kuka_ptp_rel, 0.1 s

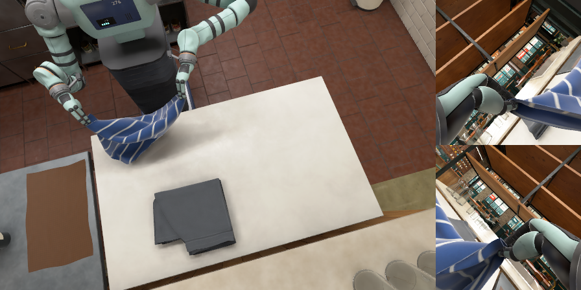R joints 24 12 4 137 51 -93 28, 481 -172 1130, 60 22 -76, 72 27 64, 0, tips 13 32 106, 18 42 105, 4 40 105. L joints 39 75 -35 139 30 -60 87, 478 183 1130, 61 -21 -76, -72 26 -65, 0, tips 14 -36 105, 18 -42 106, 4 -38 105. Torso joints 306. Base. Camera 932 229 1943, -28 4 -96, 25 97 -4

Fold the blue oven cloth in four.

R: PTP_REL {A1 -0.19, A2 -0.05, A3 -0.13, A4 0.66, A5 -0.04, A6 -0.37, A7 0.27}
L: PTP_REL {A1 -0.57, A2 0.58, A3 0.48, A4 0.62, A5 -0.23, A6 0.07, A7 0.43}
SET_base({forward -13.0, left 8.9, turn_left 0.06})
